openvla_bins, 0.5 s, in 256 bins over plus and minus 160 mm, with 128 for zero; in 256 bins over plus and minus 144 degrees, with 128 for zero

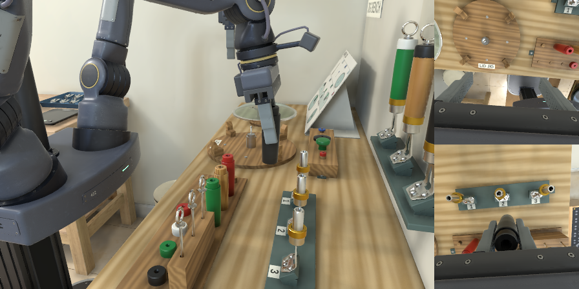R 99 -21 599, 22 93 30, -27 36 -89, 31. L 53 -257 926, 3 93 36, -27 36 -89, 110. Base. Camera 421, -3 -93 -37

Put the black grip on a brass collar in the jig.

146 148 58 128 128 128 0 128 128 128 128 128 128 255 128 128 128
